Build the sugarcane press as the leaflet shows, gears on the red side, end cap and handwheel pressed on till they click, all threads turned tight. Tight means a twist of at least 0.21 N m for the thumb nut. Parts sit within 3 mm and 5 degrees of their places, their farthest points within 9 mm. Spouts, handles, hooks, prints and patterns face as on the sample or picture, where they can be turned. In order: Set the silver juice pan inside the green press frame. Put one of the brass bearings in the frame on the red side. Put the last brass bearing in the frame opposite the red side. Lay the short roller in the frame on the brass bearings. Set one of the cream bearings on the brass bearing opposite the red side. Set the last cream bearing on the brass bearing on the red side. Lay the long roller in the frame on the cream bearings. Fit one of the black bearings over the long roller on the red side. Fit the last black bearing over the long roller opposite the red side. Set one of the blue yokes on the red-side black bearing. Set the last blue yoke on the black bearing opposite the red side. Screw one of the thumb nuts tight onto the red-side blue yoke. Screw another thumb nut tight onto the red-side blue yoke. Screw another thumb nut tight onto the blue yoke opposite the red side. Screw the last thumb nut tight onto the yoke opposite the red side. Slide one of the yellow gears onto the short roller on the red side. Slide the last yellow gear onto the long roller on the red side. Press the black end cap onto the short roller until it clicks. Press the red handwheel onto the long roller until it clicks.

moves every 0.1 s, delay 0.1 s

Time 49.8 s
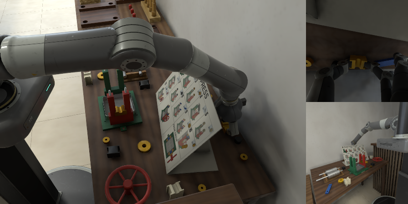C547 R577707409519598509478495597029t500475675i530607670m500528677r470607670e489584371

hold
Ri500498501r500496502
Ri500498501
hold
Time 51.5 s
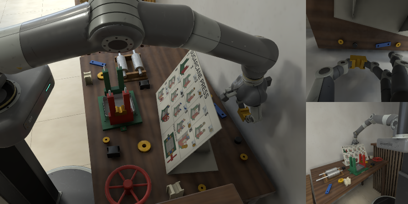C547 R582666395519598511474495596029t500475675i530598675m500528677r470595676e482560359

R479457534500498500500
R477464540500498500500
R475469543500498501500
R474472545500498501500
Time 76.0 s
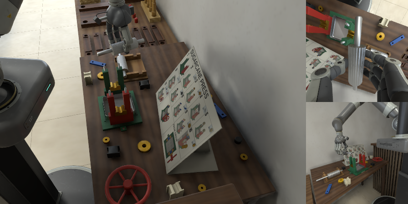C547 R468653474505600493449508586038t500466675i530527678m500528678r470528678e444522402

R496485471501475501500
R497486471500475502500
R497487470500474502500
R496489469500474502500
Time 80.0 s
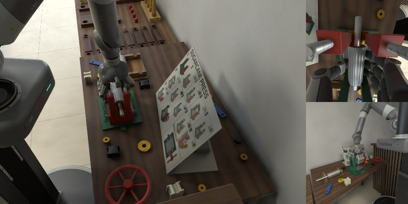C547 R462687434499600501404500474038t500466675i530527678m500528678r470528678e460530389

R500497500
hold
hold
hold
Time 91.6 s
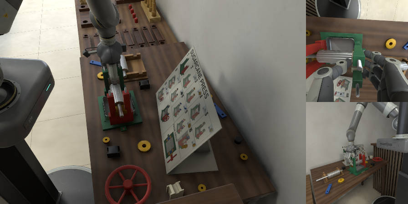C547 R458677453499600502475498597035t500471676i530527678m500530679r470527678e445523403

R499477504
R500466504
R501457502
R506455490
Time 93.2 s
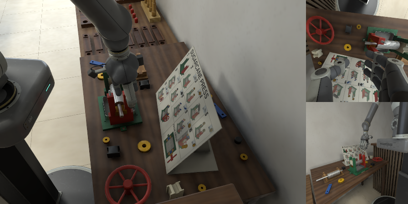C547 R480652398507600505470498595044t500466676i530533678m500533679r470532678e423504365

R523515450500499496500
R523517452500499497500
R525519453500499497500
R525522454500499497500
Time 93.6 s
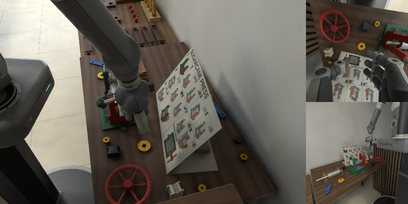C547 R491660374512599506467498595044t500466676i530533678m500533679r470532678e430507355

R526524455500499496500
R527527457500499496500
R527529460500499497500
R527531462500499497500
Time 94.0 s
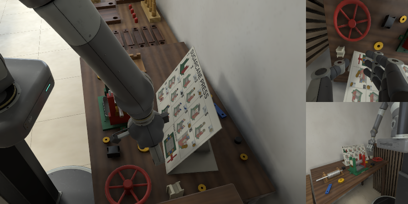C547 R501669356516598507466499594044t500466676i530533678m500533679r470532678e441516341

R527532466
R523530472499499498500
R519525481
R512518489
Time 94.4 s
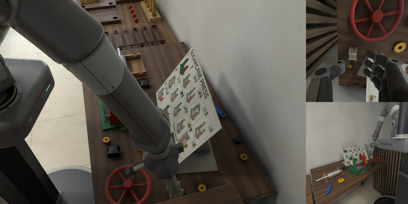C547 R514685340519598508464499593044t500466676i530532678m500533679r470532678e452529329

R507512495
R504506498
R502502500
hold
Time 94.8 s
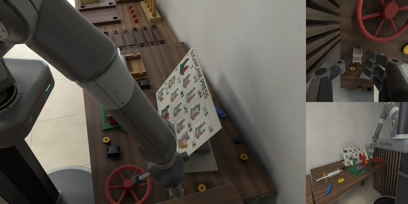C547 R516689338519598508464500593044t500466676i530533678m500533679r470532678e456535327

R500500500
hold
hold
R501509501
R503518502501501500500
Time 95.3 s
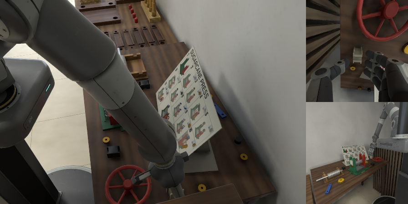C547 R517689338519598507464500593044t500466676i530533678m500533679r470532678e457535327

R505522502
R505520501
R503516502
R502511501
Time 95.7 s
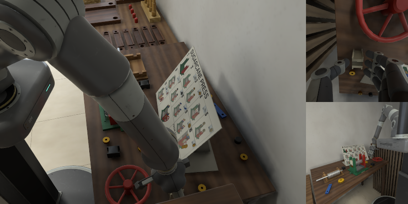C547 R518699338519598508465499594044t500466676i530533678m500533679r470532678e462541327

R501506500
R500503500
hold
hold
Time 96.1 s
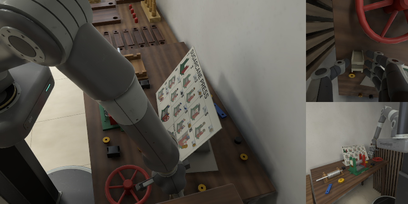C547 R519701339519598508465499594044t500466676i530533678m500533679r470532678e464544327

R500500500
hold
Rt500504500i500496500m500495499r500497500
Rt500505500i500495500m500494499r500496500
Ri500495500
Rt500505500i500495500m500495500r500496500
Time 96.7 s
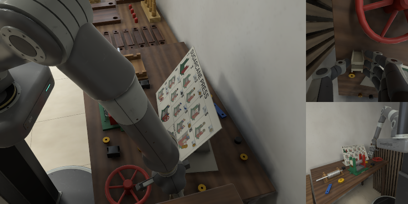C547 R519701339519598508465499594036t500469676i530529678m500529678r470529678e465544327

Rt500505500i500495500m500496500r500496500
Rm500496500r500496500
Rt500501500i500501500m500499500r500501500
Rt500508497i500497499m500496499r500498499
Rt500516494i500493497m500491497r500493498
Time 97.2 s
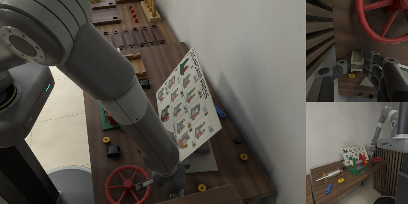C547 R519701339519598508465499594030t500472676i530525678m500526678r470526678e465544327

R500497500t500519493i500491497m500490497r500492498
R499492501i500491498m500488497r500491498
R494479503t500516495r500492498
R487467507t500515495i500492498
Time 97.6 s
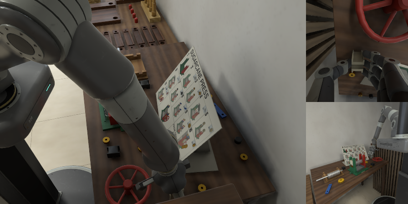C547 R519700339519598508465499594027t500475675i530523677m500526678r470525677e464543327

R479461516t500514495i500493498m500489497r500493498
R472464524500501500500t500513496i500494498m500490497r500494499
R468470531t500512496m500491497r500495499
R467474535500501501500i500495498
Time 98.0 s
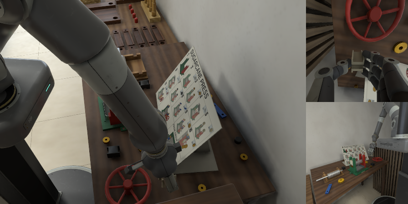C547 R512686344520598508465500594027t500475675i530523678m500526678r470524677e454528333

R468476538500502501500t500511496
R469476539t500510497
R472475540500502500500i500495499m500492498
R474474540
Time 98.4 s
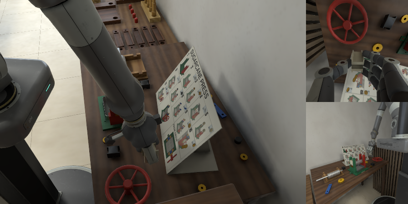C547 R496673362520598507468500595028t500474675i530523677m500526678r470525678e443515348

R477472541500502501500r500496499
R479471541
R480471542501502501500
R480472542
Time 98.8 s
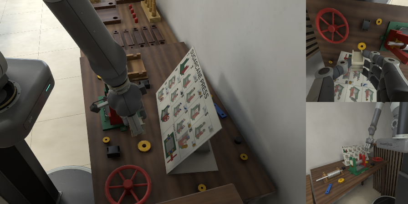C547 R486661379520598506470501596028t500474675i530523678m500526678r470525678e428506362

R481474543500501501500t500510497i500496499
R480477545500502501500t500509497
R479482547
R477488546
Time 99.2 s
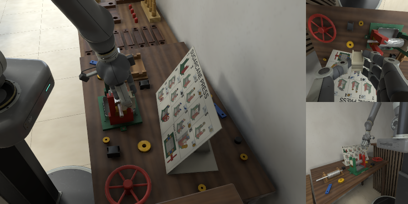C547 R477649398520598505473501596028t500474675i530523678m500526678r470525678e412501369

R479496539501500500500
R483503530
R490507518
R496507508
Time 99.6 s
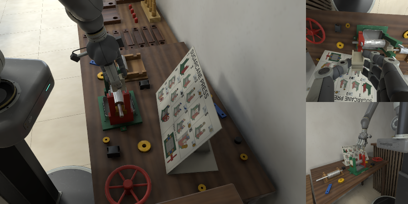C547 R468647415521598505474501597028t500474675i530523678m500526678r470525678e408500373

R499504503
R499502501
hold
hold
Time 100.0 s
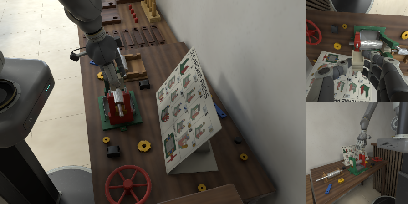C547 R467649418520598505474500597028t500474675i530523678m500526678r470525678e411501374

hold
R500507498502500501500
R500515498503500502500
R501518498
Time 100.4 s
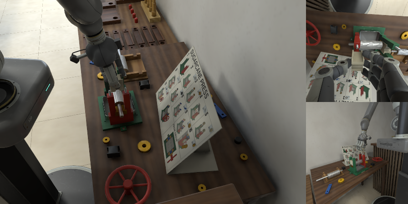C547 R466650417520598507474499597028t500474675i530523678m500526678r470525678e412501374

R501517500501499500500
R499512501
R499507500
R500504499
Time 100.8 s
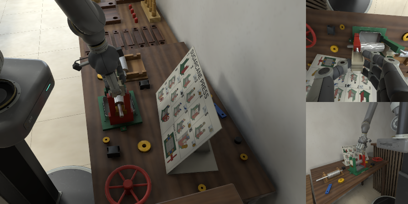C547 R467658417518598509473496596028t500474675i530523678m500526678r470525678e420503377

R500503500
hold
hold
hold
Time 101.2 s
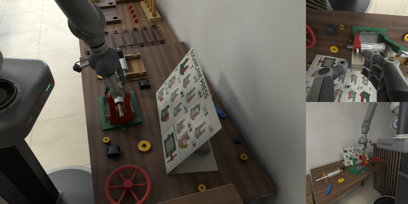C547 R467659417519598509473496596028t500474675i530523678m500526678r470525678e421504378

R500508500
R500516500
R500520500
R500520500
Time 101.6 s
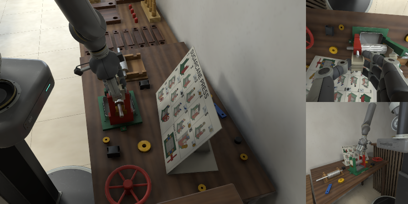C547 R467664417518598509473496596028t500474675i530523678m500526678r470525678e424505381

R499520500
R500520500
R500518500
R500515500
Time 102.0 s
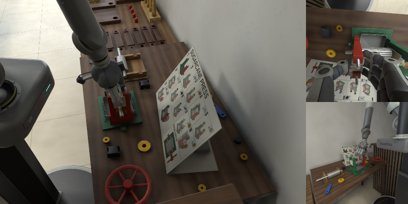C547 R467673417518598509473496596028t500474675i530523678m500526678r470524678e428510394

R500510500
R500506500
R500504500
R500503500
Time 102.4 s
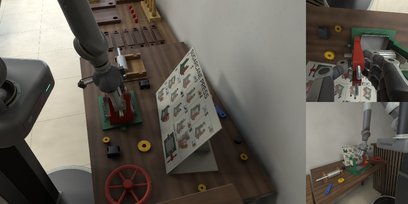C547 R467677417518598509473496596028t500474675i530523678m500526678r470524678e428514404

hold
hold
Rt500508498m500492497
R500501500t500504499i500498500m500496499r500498500
Rt500499500i500501500m500501500r500501500
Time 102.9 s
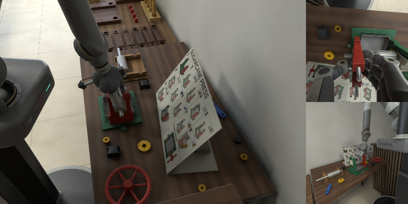C547 R467678417519598509473496596028t500474675i530523678m500526678r470524678e428515406

Rt500498500i500502500m500502500r500502500
Rt500497500i500503500m500503500r500503500
R500497500t500496500i500504500m500504500r500504500
R500492500500498500500t500491500i500510500m500508500r500509500
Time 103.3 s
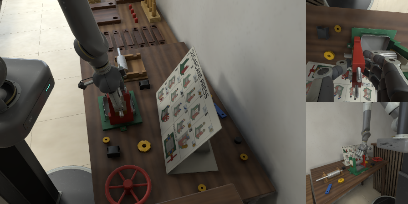C547 R467678417519598509473496596033t500471676i530526678m500528678r470527678e428515406

R499488500500497501500t500488500i500513500m500511500r500512500
R499486500500497501500
R500486500500496500500
R500487501500495500500
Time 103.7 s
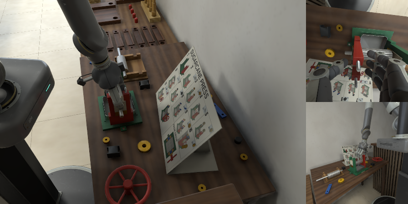C547 R466673417518598509469496595054t500461676i530538678m500538678r470538678e429511396

R500486501500496501500t500498500
R500483501500495501500
R499481502499494501500e495492471
R497481504499494501500e490493478
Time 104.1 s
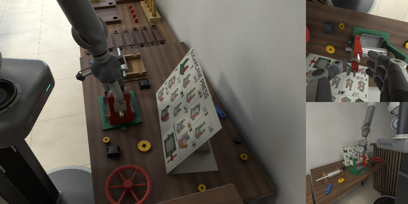C547 R466667418517598510463497593057t500459676i530539678m500539678r470539678e429508382

R497481506500493501500e488493482
R497477510500491502500e485493483
R495470518499488502500e481492485
R493471528499485502500
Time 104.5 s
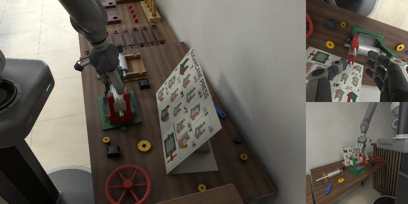C547 R465655421514598511451497587058t500458676i530539678m500540678r470539678e423504374

R493478536499484502500
R495487541498483502500
R497495544498483502500
R499501545498483502500
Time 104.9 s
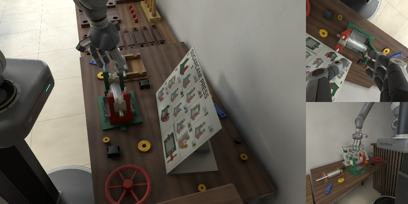C547 R462647437509599511431498572058t500458676i530539678m500540678r470539678e421504373

R500506544499482501500
R500510543499482501500
R500513542498483501500
R501516541498483501500
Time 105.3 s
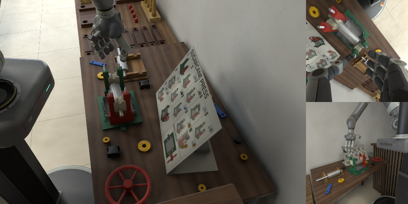C547 R462650457503600509414498551058t500458676i530539678m500540678r470539678e437511381

R500519540499483500500
R500521538499483500500
R499523537498483500500
R498525537498483500500
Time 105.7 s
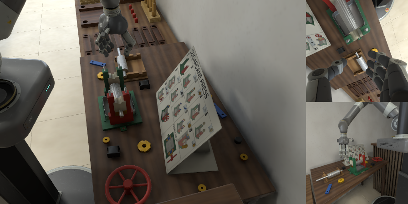C547 R462659474500600506404498527058t500458676i530539678m500540678r470539678e450523394

R498526536499484499500
R498527534499485499500
R497528533499485499500
R498530532499485499500
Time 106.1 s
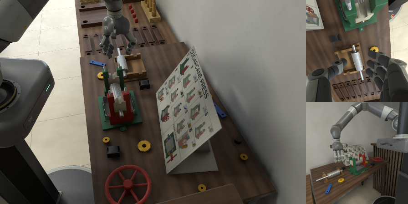C547 R461671490499600503400499503058t500458676i530539678m500540678r470539678e457537409

R498530531499486499500
R497528526499488499500
R498524521500490499500
R498517514500493499500
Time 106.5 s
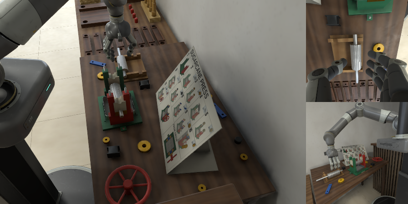C547 R460684502499600500401499483058t500458676i530539678m500540678r470539678e458553423

R499511507
R499506503501498500500
R500504501
hold
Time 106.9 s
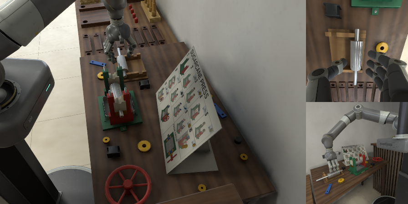C547 R460688505500600500403500477058t500458676i530539678m500540678r470539678e458559427

hold
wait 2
R501501500
R501510500
R501519500500499499500
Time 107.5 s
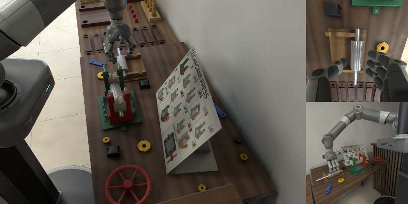C547 R460689506500600500403500477058t500458676i530539678m500540678r470539678e458559427

R500524499
R499524500500500500500
R500519500
R501513500
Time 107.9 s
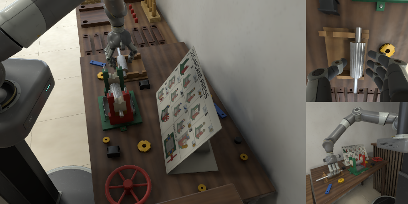C547 R460698506500600500403500477058t500458676i530539678m500540678r470539678e459565430

R500507499
R499503499
hold
R500500500
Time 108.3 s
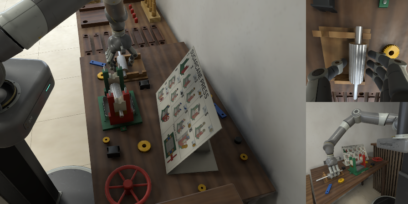C547 R460702506500600500403500477058t500458676i530539678m500540678r470539678e459568431

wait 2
Rt500504500i500496500m500495500r500496500
Rt500505500i500495500r500495500
Ri500495500m500494500
Rt500505500i500495500m500494500r500495500
